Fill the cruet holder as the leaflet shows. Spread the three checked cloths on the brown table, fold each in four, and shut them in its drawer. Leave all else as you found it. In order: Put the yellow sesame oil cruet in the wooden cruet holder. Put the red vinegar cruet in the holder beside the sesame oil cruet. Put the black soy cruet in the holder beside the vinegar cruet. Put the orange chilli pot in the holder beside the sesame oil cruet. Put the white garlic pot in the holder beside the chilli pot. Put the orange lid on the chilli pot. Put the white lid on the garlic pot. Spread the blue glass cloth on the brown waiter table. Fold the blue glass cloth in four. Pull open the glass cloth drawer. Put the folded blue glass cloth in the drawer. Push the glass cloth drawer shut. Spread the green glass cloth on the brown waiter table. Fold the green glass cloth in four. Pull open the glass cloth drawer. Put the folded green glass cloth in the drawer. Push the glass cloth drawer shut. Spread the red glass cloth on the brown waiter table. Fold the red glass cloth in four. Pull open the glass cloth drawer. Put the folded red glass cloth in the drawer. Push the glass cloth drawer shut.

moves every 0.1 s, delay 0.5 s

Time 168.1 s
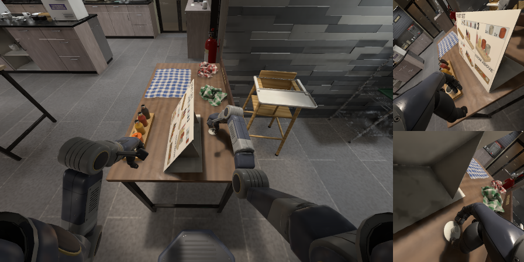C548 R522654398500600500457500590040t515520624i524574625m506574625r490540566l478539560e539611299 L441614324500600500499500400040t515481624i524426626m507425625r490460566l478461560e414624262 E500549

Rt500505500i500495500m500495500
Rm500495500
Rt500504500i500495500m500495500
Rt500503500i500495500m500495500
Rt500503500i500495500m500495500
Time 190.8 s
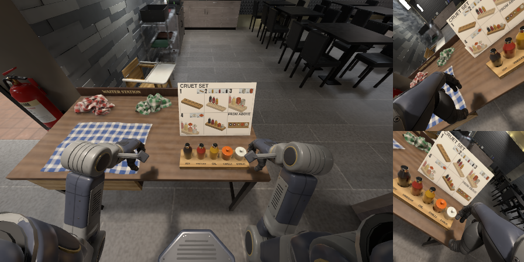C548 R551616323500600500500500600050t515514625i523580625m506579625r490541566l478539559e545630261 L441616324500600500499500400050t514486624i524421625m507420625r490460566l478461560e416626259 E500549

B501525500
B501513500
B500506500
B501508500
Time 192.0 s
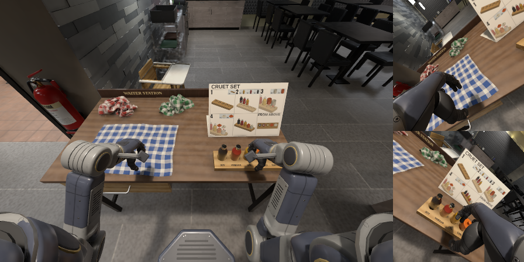C548 R550616324499600500500500600050t515514625i523580625m506579625r490541566l478539559e545630261 L440616325499600500499500400050t514486624i524421625m507420625r490460566l478461560e417626259 E500549

B511564500
B512565500
B512564500
B511560500
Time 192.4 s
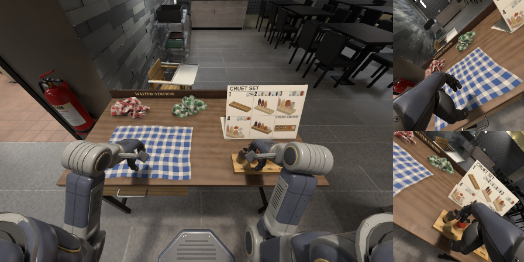C548 R551616323500600500500500600050t515514625i523580625m506579625r490541566l478539559e548630260 L441616324500600500499500400050t514486624i524421626m507420625r490460566l478461560e419626258 E500549

B510555500
B509550500
B508543500
B506536499
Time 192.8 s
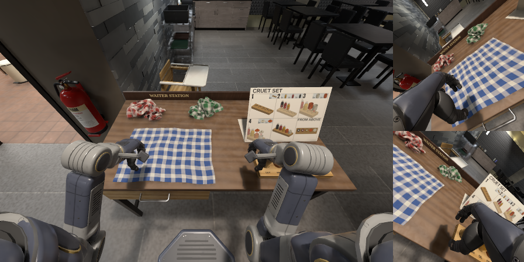C548 R551616323500600500500500600050t515514625i523580625m506579625r490541566l478539559e549630260 L441616324500600500499500400050t514486624i524421625m507420625r490460566l478461560e420626258 E500549

B505527499
B503518500
B502508501
hold
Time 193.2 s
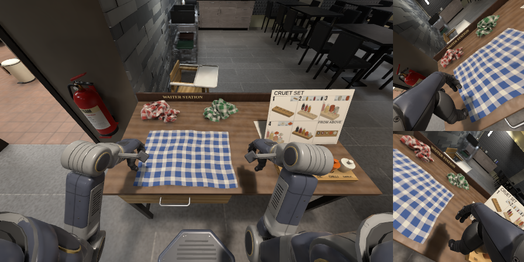C548 R552616323500600500500500600050t515514625i523580625m506579625r490541566l478539559e548630260 L442616324500600500499500400050t514486624i524421625m507420625r490460566l478461560e420626258 E500549

hold
hold
hold
hold
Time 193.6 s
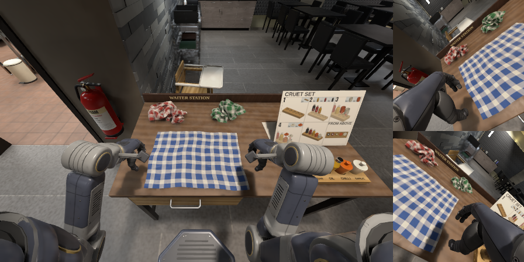C548 R552616323500600500500500600050t515514625i523580625m506579625r490541566l478539559e547630260 L442616324500600500498500400050t514486624i524421625m507420625r490460566l478461560e418626258 E500549

hold
hold
hold
E499503
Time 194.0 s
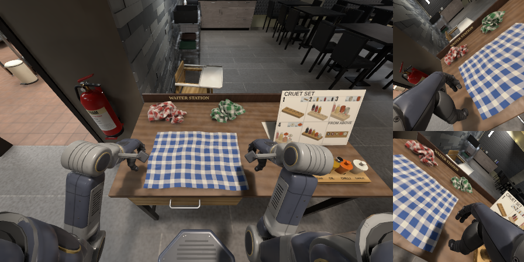C548 R551616323500600500500500600050t515514625i523580625m506579625r490541566l478539559e544630261 L441616324500600500498500400050t514486624i524421625m507420625r490460566l478461560e416626259 E500549

E500513
E500523
E500524
hold
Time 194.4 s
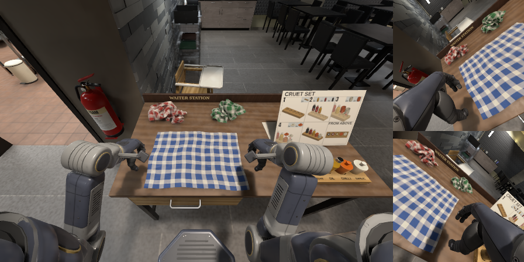C548 R551616323500600500500500600050t515514625i523580625m506579625r490541566l478539559e545630261 L441616324500600500499500400050t514486624i524421625m507420625r490460566l478461560e417626259 E500549

hold
hold
hold
hold
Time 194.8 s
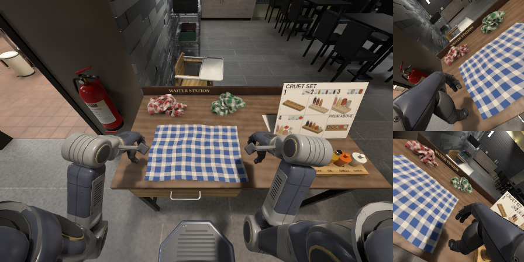C551 R551615324500600500500500600050t515514625i523580625m506579625r490541566l478539559e545630262 L441615325500600500499500400050t514486624i524421625m507420625r490460566l478461560e417625260 E500552

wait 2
R500503505 L500503506
R500507513 L500507514
R501512523 L501512523
R501516532 L501515532
R501519538 L501518539
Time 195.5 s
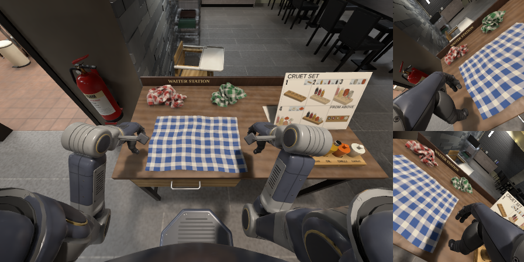C553 R551615325500600500500500600050t515514625i523580625m506579625r490541566l478539559e545629262 L441615326500600500499500400050t514486624i524421626m507420625r490460566l478461560e417625260 E500554

R501521541 L501521543
R501521542 L501522544e491492518
R501522543501501500500 L501521544e491490520
R502522543 L501521544e494490522
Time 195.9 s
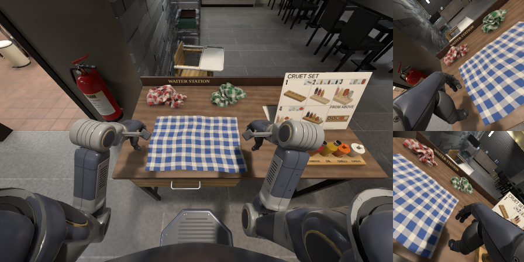C553 R551618331500600500500500600050t515514625i523580625m506579625r490541566l478539559e545629263 L441618332500600500499500400050t514486624i524421626m507420625r490460566l478461560e416624262 E500554

R502522543 L501521544e496490524
R501521543 L501521544e498488525
R501522542 L501521544e500487526
R501525539 L501524541e503488524
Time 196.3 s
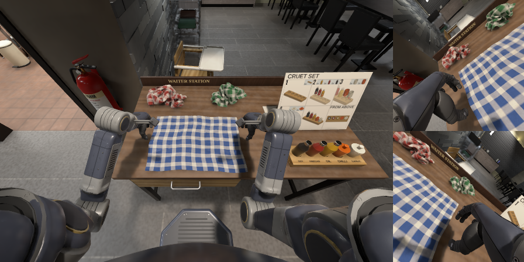C553 R552626347500600499500501600050t515514625i523580625m506579625r490541566l478539559e544628268 L442626348500600499499499400050t514486624i524421626m507420625r490460566l478461560e413621269 E500554

R501528535 L501527536e505491521
R501529525 L501529527e506495515
R501528516 L501529517e506498508
R501521509 L500522509
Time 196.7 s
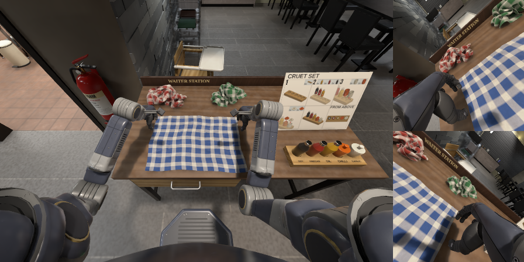C553 R552637368500600499501501600050t515514625i523580625m506579625r490541566l478539559e544625277 L442637370500600499499499400050t514486624i524421626m507420625r490460566l478461560e411616280 E500554

R501514504 L500514504
R500507501 L500506501501500500500
hold
hold
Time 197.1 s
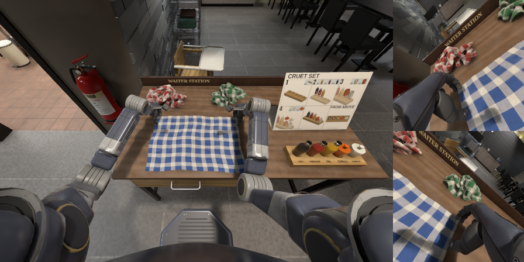C553 R553649383500600499501501600050t515514625i523580625m506579625r490541566l478539559e544621284 L443649386500600499499499400050t514486624i524421626m507420625r490460566l478461560e413612289 E500554

L500499499
hold
R500500499 L500501499
R500501499 L500502499
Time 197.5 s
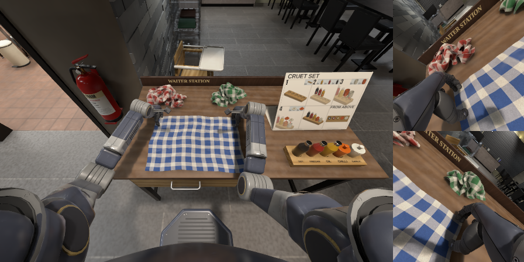C553 R553656386500600500501500600050t515514625i523580625m506579625r490541566l478539559e544621285 L443656389500600500499500400050t514486624i524421626m507420625r490460566l478461560e414612290 E500554

R500502499 L500503499
L500503499
R500502499 L500504499t501500500i500499500
Lm499500500
hold
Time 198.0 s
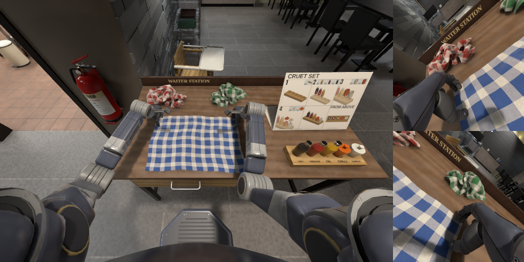C553 R553656387500600500501500600050t515514625i523580625m506579625r490541566l478539559e544621285 L443656389500600500499500400050t514486624i524421625m507421625r490460566l478461560e414612290 E500554

R500503499i501499500 Lt501499500
Li500498500
hold
Rm500500501 Lm500499501
Lt502499500
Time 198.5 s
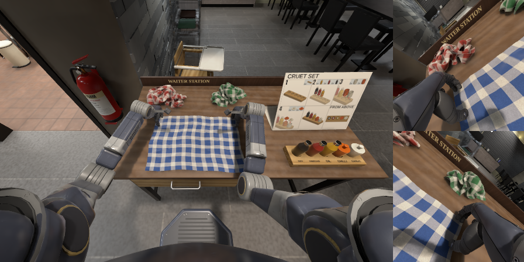C553 R553657387500600500501500600050t515514625i523580625m506579625r490541566l478539559e544621286 L443657390500600501498501400050t514486624i524422625m506421625r490460566l478461560e415612290 E500554

Rt500504500i500495500m500496501 Lt501495500i500503500m500503500
Rt500505500m500495500 Li500504500m500505500
Ri500495500m500494500 L500505498t500495500i500505500
Rt500505500i500495500m500494500 Lt500495500i500504500m500505500
R501502499i500495500m500495500 Li500504500m500505500
Rt500505500i500495500m500495500 L500504499t500495500i500504500m500505500
Rt500505500i500495500m500495500 Li500504500m500505500
R500503499t500506500i500494500m500495500 L500505498t500495500i500504500m500505500
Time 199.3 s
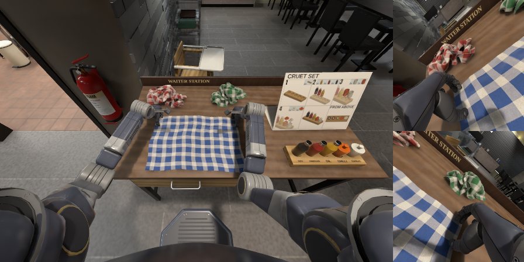C553 R553656387500600500501500600044t515516625i524575625m506576625r490541566l478539559e544621286 L443657390500600501498501400045t515485624i523424625m506424625r490460566l478461560e415612290 E500554

Rt500506500i500494500m500495500 Lt500495500i500504500m500505500
Rt500507500i500494500m500495500 L500505498t501494500i500504500m500505500
Rt500508500i499494500m500495500 Lt501494500i500504500m500505500
Rt500508500i499493500m500495500 Lt501493500i500504500m500505500
